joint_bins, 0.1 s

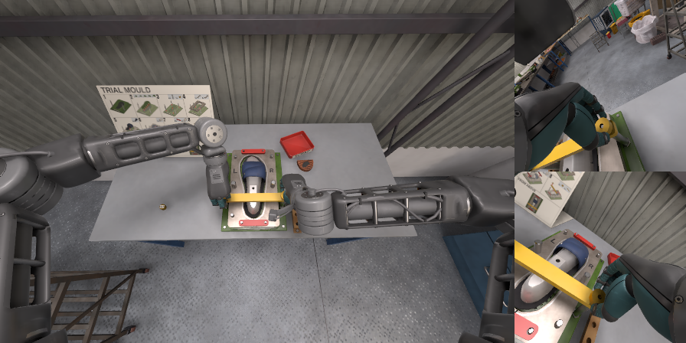R joints 93 45 -109 136 43 -79 99, 411 -96 131, -1 2 -100, 100 3 -1, 23, tips 15 28 124, 24 65 125, 6 66 125, -10 43 56. L joints 94 34 -107 96 127 -90 -116, 409 120 132, 0 -1 -100, 99 14 0, 22, tips 14 -28 124, 24 -65 125, 5 -64 125, -10 -44 56. Torso joints 344. Base. Head 0 63. Camera 223 -1 676, 45 0 -89, 0 -100 0

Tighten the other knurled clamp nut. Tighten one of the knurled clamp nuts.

126 114 131 119 142 105 162 21 128 128 128 128 128 128 128 128 128 128 128 128 131 119 125 128 119 116 102 19 128 128 128 128 128 128 128 128 128 128 128 128 128 128 128 128 128 128
